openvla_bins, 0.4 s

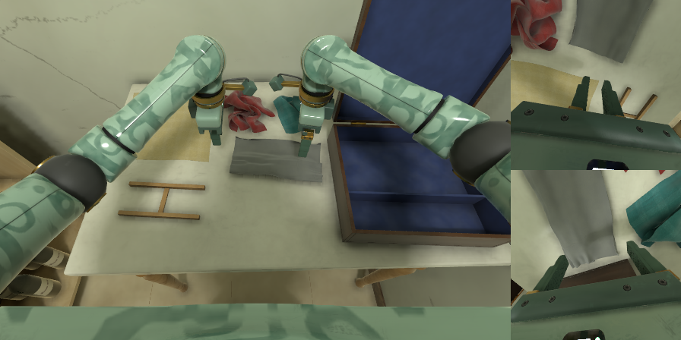R 124 -88 618, 0 53 85, 17 -83 52, 100. L -95 -85 609, 0 52 86, 1 86 -52, 22. Base. Head 0 58. Camera 566, 0 -53 -85

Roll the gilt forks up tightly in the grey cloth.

101 145 120 127 123 120 232 101 157 104 129 116 108 52 128 128 128 128 128
